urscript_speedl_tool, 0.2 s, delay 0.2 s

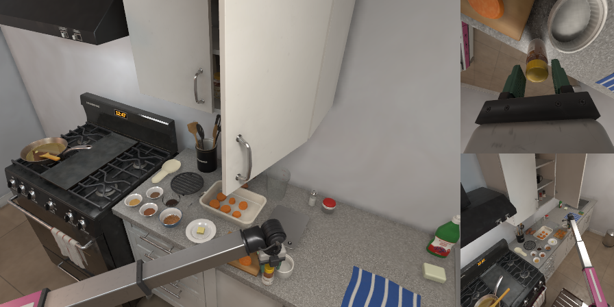R 146 992 668, 0 100 0, 98 0 20, 48. Camera 1098, 0 58 81, 100 0 0

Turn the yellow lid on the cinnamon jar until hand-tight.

speedl(in_tool([-0.007, 0.001, -0.026, 0.00, 0.00, 0.00]), a=5)
rq_move(125)
